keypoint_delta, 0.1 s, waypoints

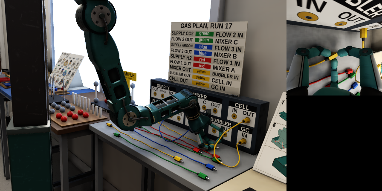R 313 446 1066, 62 76 -19, 11 -32 -94, 21, tips 0 -18 136, 16 9 136, -16 9 136. Base. Camera 456, 1 22 98, 100 -3 0

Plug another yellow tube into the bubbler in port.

R500499499501499497500502506t500504500i495497500m499500500 B501500500
